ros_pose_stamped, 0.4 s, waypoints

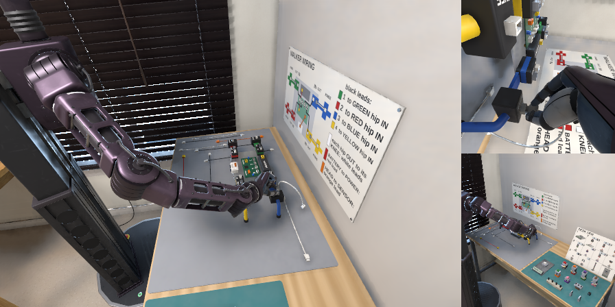R 516 -465 109, 74 -32 -59, 50 85 17, 2, tips 12 28 105, 14 48 106, 5 38 52, -8 36 47, -18 35 43. Base. Camera 150 -823 646, 40 70 -60, 84 -54 -8
pose: {position: {x: 0.5160, y: -0.4652, z: 0.1095}, orientation: {x: 0.270, y: 0.850, z: -0.044, w: 0.449}}
gripper: {position: 0.0021}
thumb: {thumb_x: 0.0121, thumb_y: 0.0285, thumb_z: 0.1045}
index: {index_x: 0.0138, index_y: 0.0481, index_z: 0.1055}
middle: {middle_x: 0.0051, middle_y: 0.0383, middle_z: 0.0523}
ring: {ring_x: -0.0085, ring_y: 0.0358, ring_z: 0.0466}
little: {little_x: -0.0184, little_y: 0.0355, little_z: 0.0428}
base: {forward: 0.0000, left: 0.0000, turn_left: 0.000}

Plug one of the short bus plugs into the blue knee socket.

pose: {position: {x: 0.5158, y: -0.4648, z: 0.1018}, orientation: {x: 0.332, y: 0.824, z: 0.019, w: 0.459}}
gripper: {position: 0.0000}
thumb: {thumb_x: 0.0201, thumb_y: 0.0504, thumb_z: 0.0956}
index: {index_x: 0.0173, index_y: 0.0264, index_z: 0.0949}
middle: {middle_x: 0.0050, middle_y: 0.0384, middle_z: 0.0523}
ring: {ring_x: -0.0080, ring_y: 0.0345, ring_z: 0.0475}
little: {little_x: -0.0181, little_y: 0.0355, little_z: 0.0429}
base: {forward: -0.0002, left: -0.0002, turn_left: 0.000}
